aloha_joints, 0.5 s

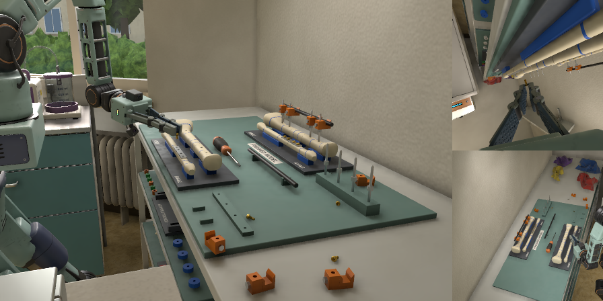R joints -53 53 2 121 -69 81 -3, 402 82 107, 55 -81 -22, 83 56 2, 8. Torso joints 349. Base. Camera 190 -914 357, 32 90 -29, 94 -34 0
[-0.927, 0.927, 0.031, 2.118, -1.211, 1.409, -0.058, 0.06, 0.349, 0.000, 0.000, 0.000]

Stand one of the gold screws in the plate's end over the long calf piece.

[-0.931, 0.961, 0.033, 2.098, -1.212, 1.415, -0.071, 0.06, 0.349, 0.000, 0.000, 0.000]
